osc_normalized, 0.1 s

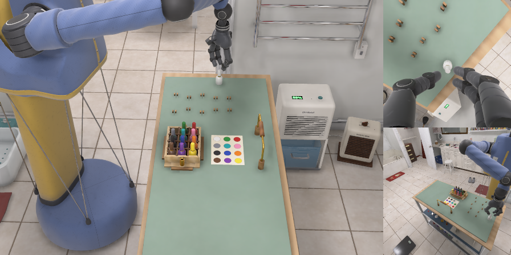R 656 309 120, 0 0 -100, -77 64 0, 25, tips 0 -25 176, 15 23 178, -15 24 178. Base. Camera 1114 -1447 1309, -24 71 -66, 95 32 0

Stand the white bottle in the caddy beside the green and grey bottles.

[0.000, 0.000, 0.000, 0.000, 0.000, 0.000, 0.67, 0.000, 0.000, 0.000, 0.000, 0.000, 0.000, 0.000, 0.000, 0.000, 0.000, 0.000, 0.000]
